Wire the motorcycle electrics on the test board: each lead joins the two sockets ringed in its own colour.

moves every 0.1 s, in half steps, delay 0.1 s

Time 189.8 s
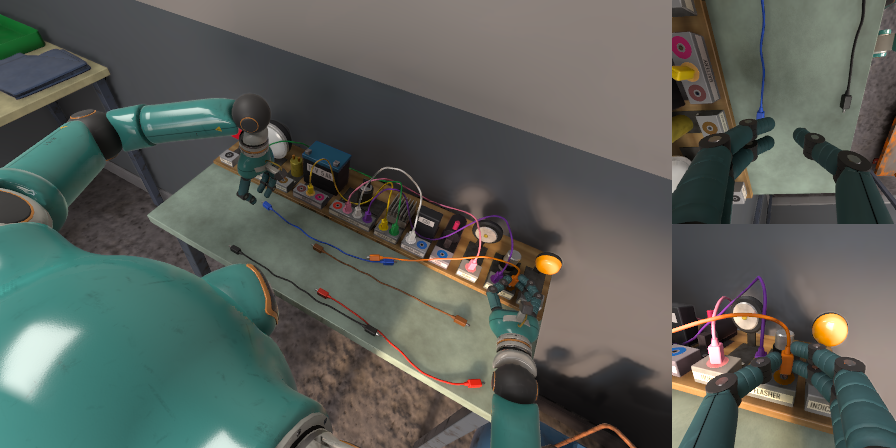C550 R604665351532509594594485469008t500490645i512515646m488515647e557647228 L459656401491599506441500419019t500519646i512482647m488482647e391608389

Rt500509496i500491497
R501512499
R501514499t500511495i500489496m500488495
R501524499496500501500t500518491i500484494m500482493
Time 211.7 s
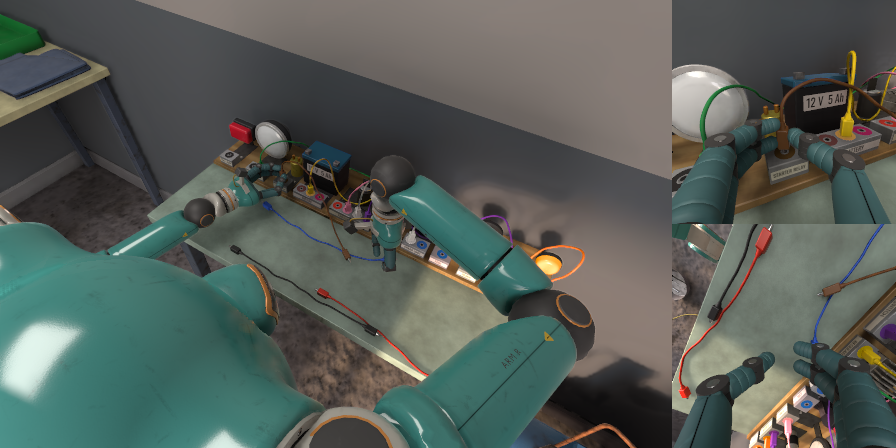C550 R533655357510599501487500599020t500481645i512518646m488518647e573603297 L469666429573507568567513427008t500512645i512488646m488486646e375660336

Li500507498
Lt500492497
L499514501t500489495i500509497m500510496
L499524501497500503500t500482491i500515494m500516493
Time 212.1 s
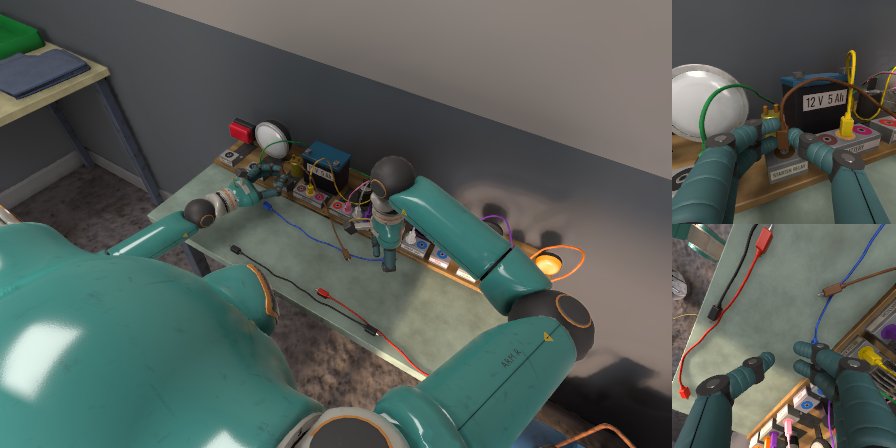C550 R533656357510599501487500599020t500481645i512518646m488518647e573603298 L469666429573507568567513427007t500512644i512488646m488487646e375660336

L500534500496500504500t500479489i500517493m500519492
L499536499494500506500i500517492e508506491
L499536499493500507500e508506491
L500528503490500510500e508506494
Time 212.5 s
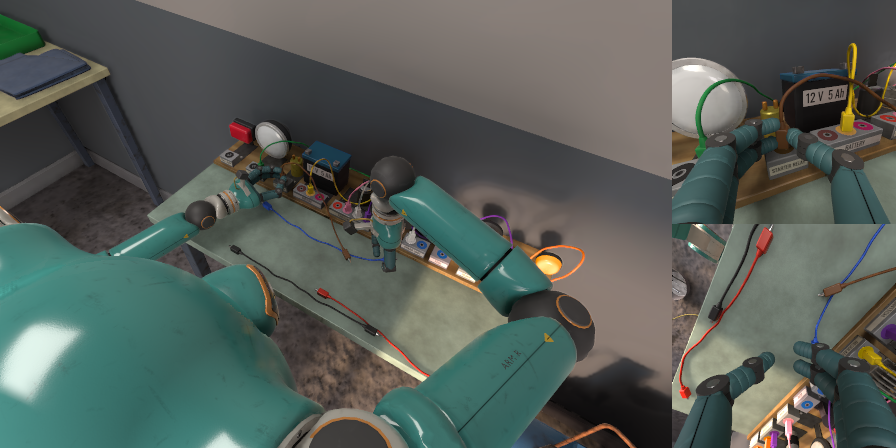C550 R533655357510599501487500599020t500481645i512518646m488518647e573603297 L469668429573507568566513426006t500510644i512488646m488487646e376661336

L500528503487500510500e510506496
L499530501496500501500e497500500
L496532499506500491500
R501498504 L497530500501500499500
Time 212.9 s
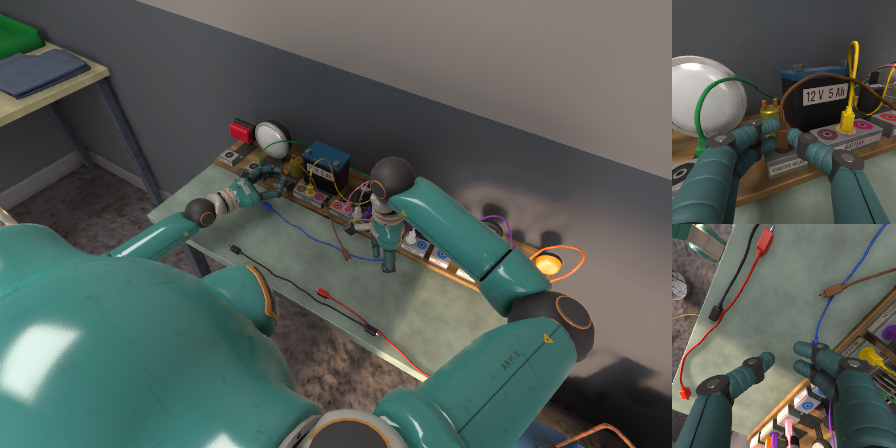C550 R533656357510599501487500599020t500481645i512518646m488518647e573603297 L469668429573509568566513426006t500510644i512488645m488487646e377661335

L499528501492500509500
hold
hold
L499530501493500504500
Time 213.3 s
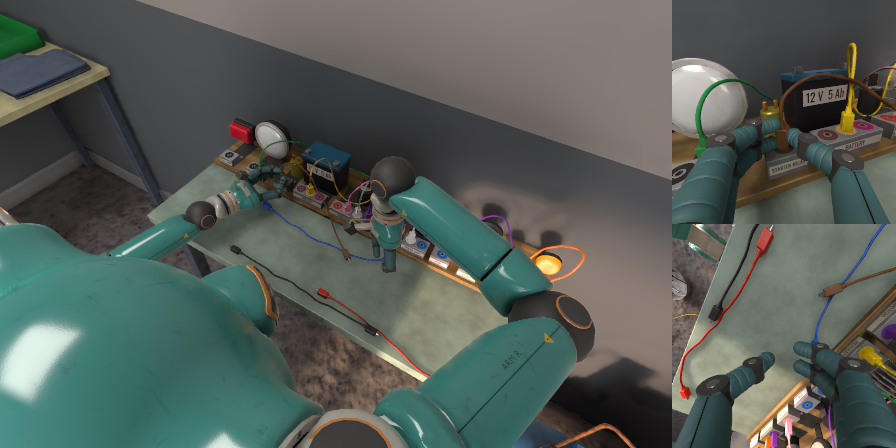C550 R533655357510599501487500599020t500481645i512518646m488518647e573603297 L469668429573507568567513427006t500510644i512488646m488487646e376661335

hold
hold
R503500503 L499518501
R504500501 L499508501t500483491i500515494m500517493
R507500498 L499504501t500488494i500511496m500512495
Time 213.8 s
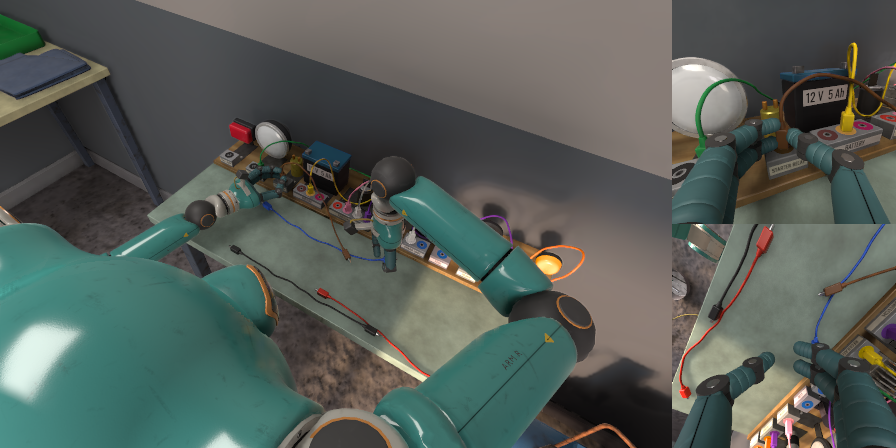C550 R533655357510599501487500599020t500481645i512518646m488518647e573603297 L469668429573508568566513426006t500510644i512488646m488487647e376661335

R510498496 L499502501t500498499i500502499m500504498
R514500494 L497502497t500505501i500496501m500498500
R515502493 L491500492t500506501m500497500
R515502490 L477496478t500506501i500496501
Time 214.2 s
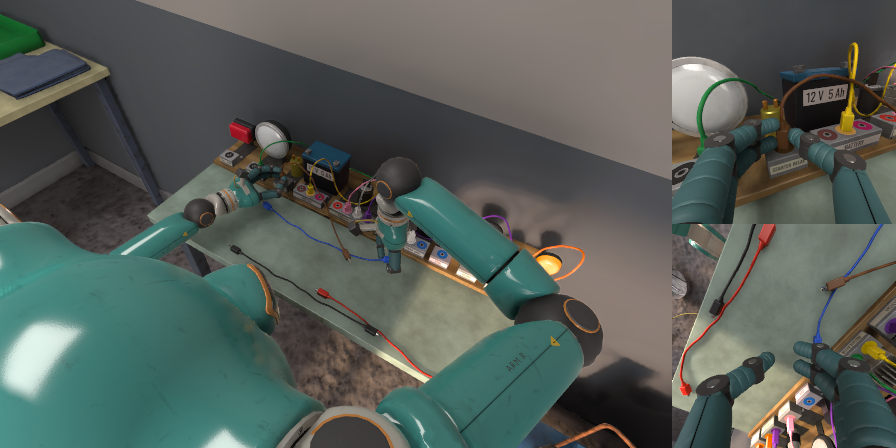C550 R536655356511599501487500599020t500481645i512518646m488518647e574603296 L469667429573510567566513426011t500514645i512486646m488485647e377662334

R515500490 L464488465t500503501i500497501
R515502490 L463484455496502499500i500499500
R514502491 L470480448487504496500t500502500i500498500m500498500
R514502491 L482478441477506495500t500501500
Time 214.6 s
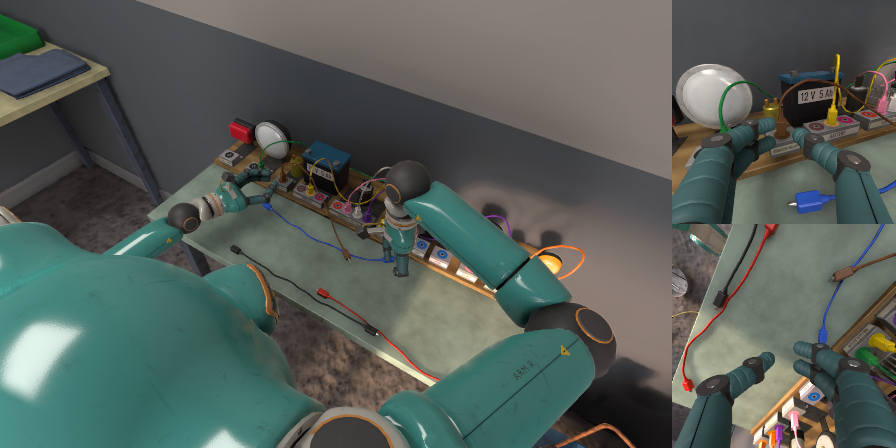C550 R539655354511599501487500599020t500481645i512518646m488518647e576602293 L462664421574512566566510425017t500518646i512484647m488484647e370661328

R515502490 L495476436469508495500t500501500e483498466
R515504490 L505476435465508496500
R515502493 L512478436465506499500
R517502491 L520484445463504501500
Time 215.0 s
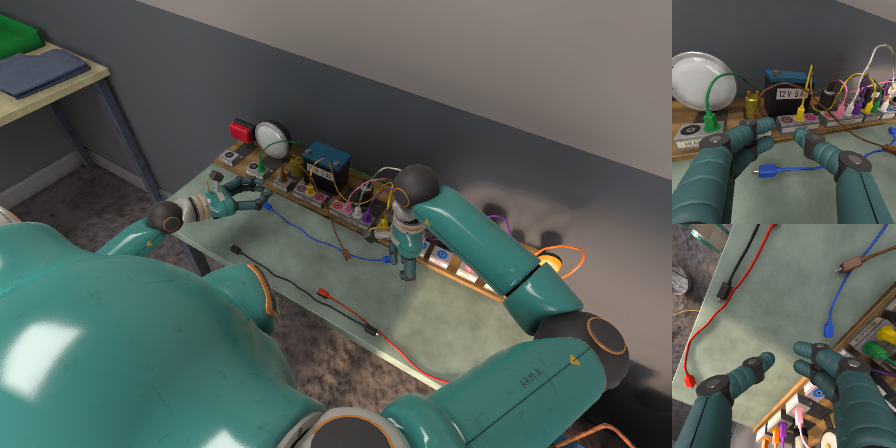C550 R542655352510599501487500599020t500481645i512518646m488518647e578601289 L461659407577524559562491422019t500519646i512482647m488482647e367661319

R515502490 L529488456463500503500
R514502491 L536492468463498506500
R515500493 L539498474463496506500
R517500491 L542500477465494508500
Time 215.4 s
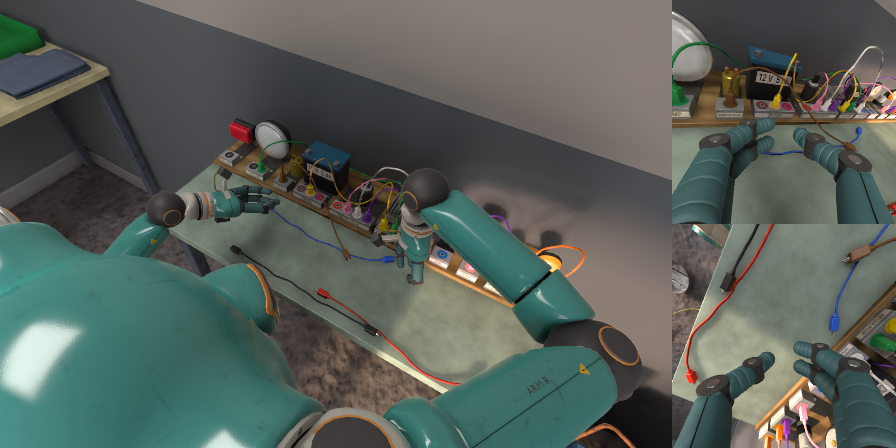C550 R546655350511599501487500599020t500481645i512518646m488518647e580601286 L469657397575543550564469429019t500519646i512482647m488482647e379666319

R515502490 L544500478465490510500
R515502490 L545498477466488512500
R514502491 L542498477466488512500
R514500491 L542498477468486513500
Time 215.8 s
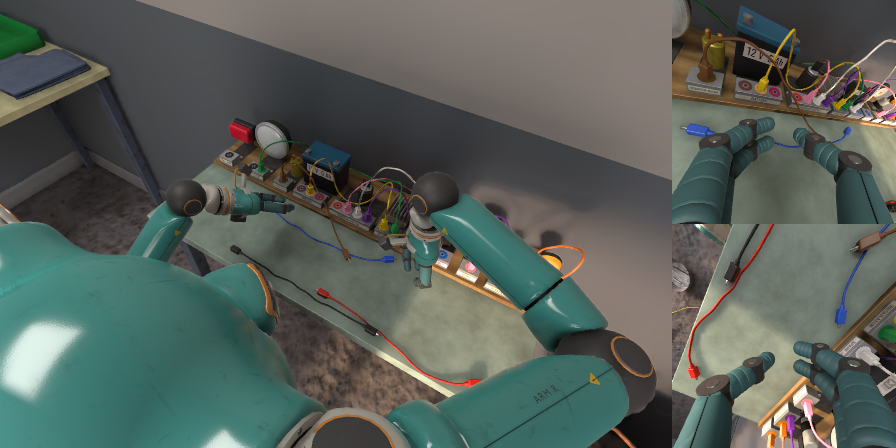C550 R549655348510599501487500599020t500481645i512518646m488518647e581600283 L477657393569558544571459443020t500519646i512482647m488482647e392667324

R515500490 L542498477469484515500e573490543
R517502491 L544498475471484516500e545480569
R515502493 L542500477471484516500e534472580
R515500493 L541500481471482516500e543470570
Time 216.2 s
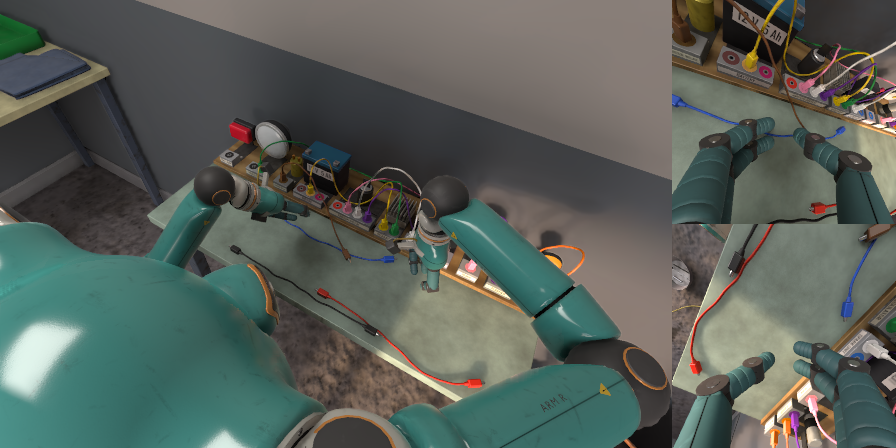C550 R552655346510599501487500599020t500481645i512518646m488518647e582599280 L485657387557574537582457462020t500519646i512482647m488482647e405665335

R515500490 L542500480472480515500e557470553
R515502490 L542500477472480515500e564470540
R515502490 L542500477473480516500e566470533
R515498493 L542498477473480516500e563464533
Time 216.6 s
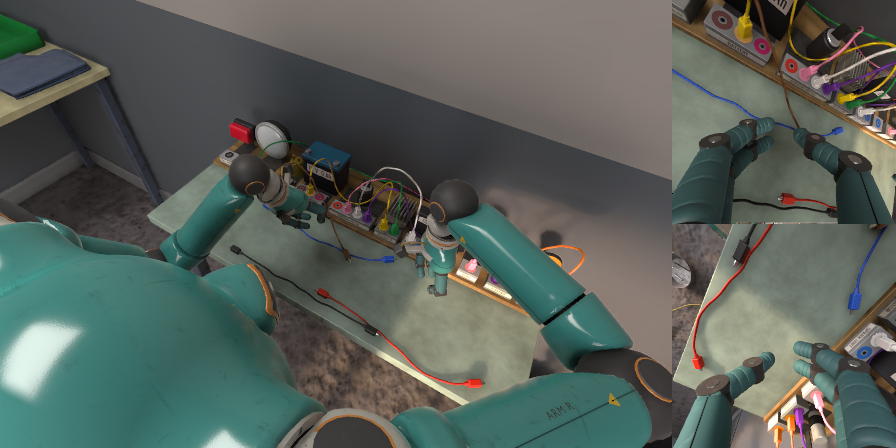C550 R556655344510599501487501599020t500481645i512518646m488518647e583599277 L494657383543586528590460484020t500519646i512482647m488482647e417659347

R514500491 L544498478473480516500e553458543
R515500490 L544498478473478516500e536444563
R515502490 L541502478473478516500e531440566
R515500493 L541506481475478514500e537446545
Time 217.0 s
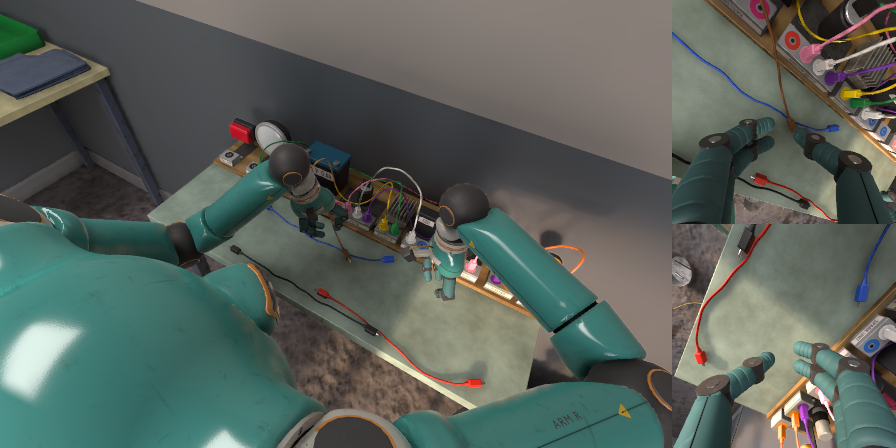C550 R559655342510599501487500599020t500481645i512518646m488518647e585598274 L503657378528595516595471506020t500519646i512482647m488482647e428649357

R515502490 L541518481475478517500e544460521
R517498491 L541528484476478516500e543462514
R514500491 L539538485476478516500e537464511
R513500493 L531540491478478517500e533466509
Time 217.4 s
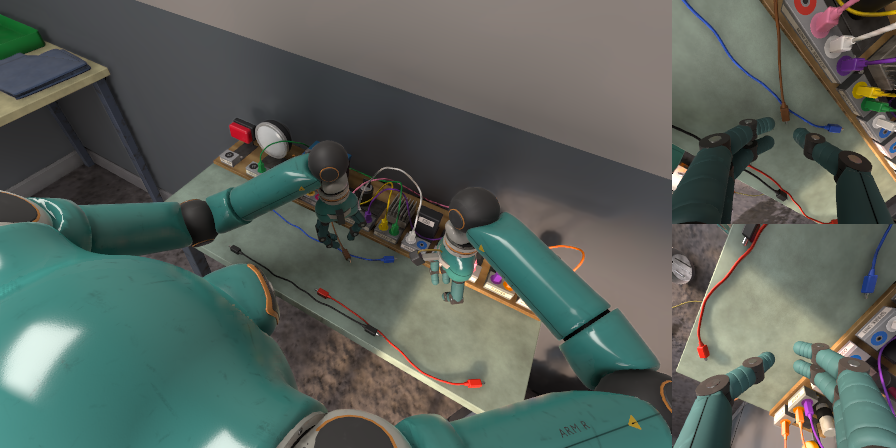C550 R563655340510599501487501599020t500481645i512518646m488518647e585597271 L511662374514599502595486526020t500519646i512482647m488482647e437639364

R513500493 L521536495480480517500e530472507
R508502494 L511528500487486510500e517482505
R504500496 L504516501493492504500e506488506
L500506503
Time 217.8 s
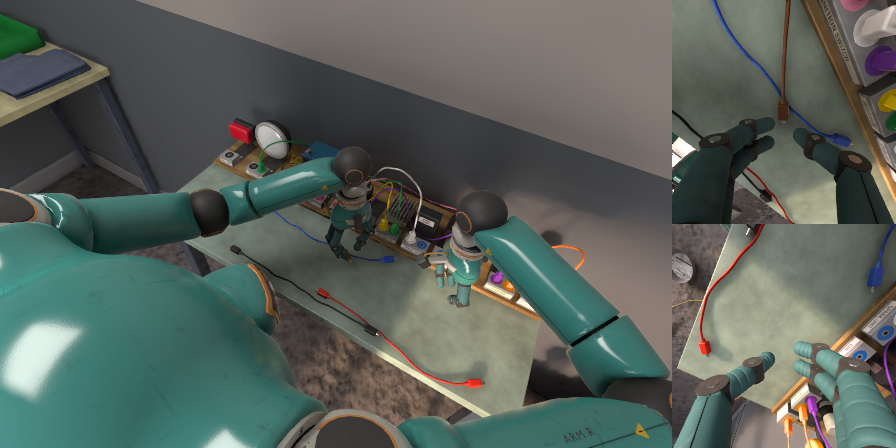C550 R565655339510599501487501599020t500481645i512518646m488518647e586596269 L515669373505599491592499539020t500519646i512482647m488482647e443633366

hold
L500502500500500500500
hold
hold
L497504506506498503500
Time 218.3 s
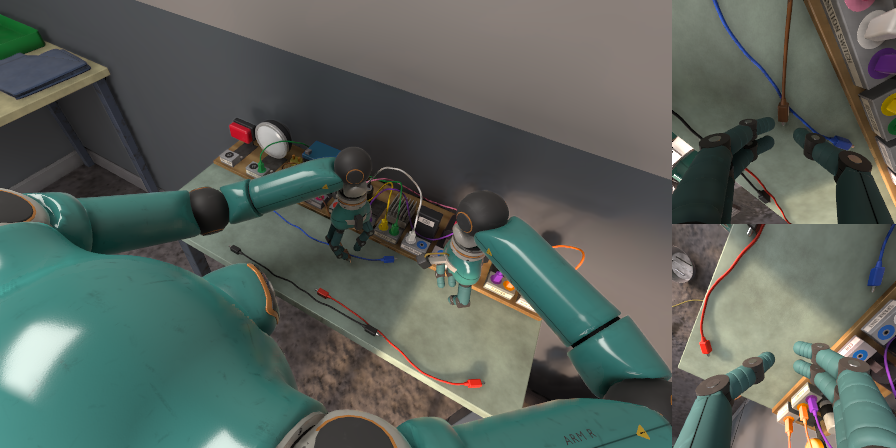C550 R565655339510599501487501599020t500481645i512518646m488518647e586596268 L515669373504599490592500540020t500519646i512482647m488482647e443632366

L495510511511496505500e496492510
L490518516513494507500e492486517
L490524519514494505500e490486519
L495526511510496504500e493492513
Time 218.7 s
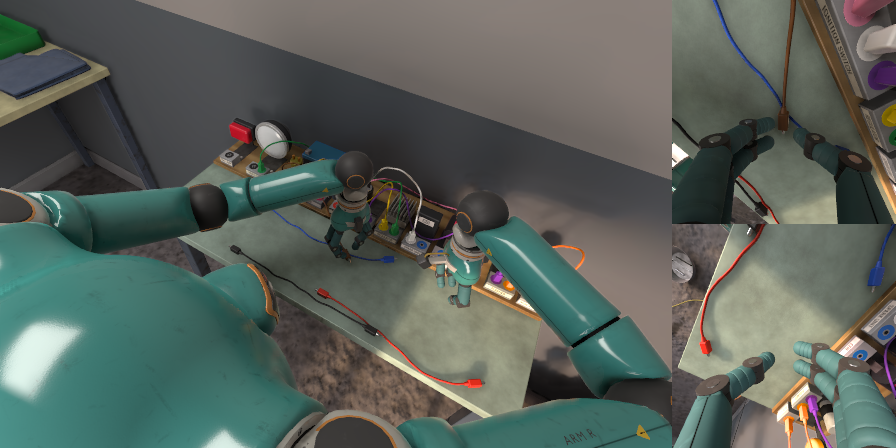C550 R565655339510599501487501599020t500481645i512518646m488518647e586596268 L514672376500600498590501543020t500519646i512482647m488482647e442630369

R500502500 L497526503e496498507
L500520500501500501500e496498504
L500514500e497494506
L500508500
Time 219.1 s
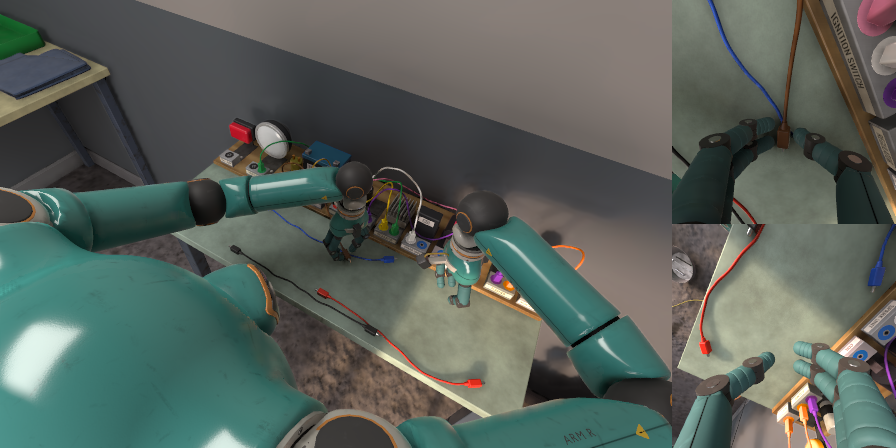C550 R565655339510599501487501599020t500481645i512518646m488518647e586596269 L513677377499600502590500544020t500519646i512482647m488482647e441629370

hold
hold
L500502503t500498499i500502499m500502499
Lt500494498i500504499m500504499
Lt500491497i500507498m500506498
